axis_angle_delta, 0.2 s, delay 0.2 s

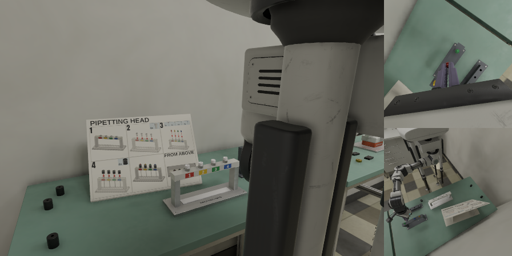R 695 -483 213, 24 -26 -94, -73 -68 0, 6. Base. Camera 11 322 449, 82 -52 -24, -54 -84 1

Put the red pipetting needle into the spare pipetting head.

position: -0.1 0.6 8.8; rotation: 0.06 -0.07 1.00 0.5; gripper: 0.0
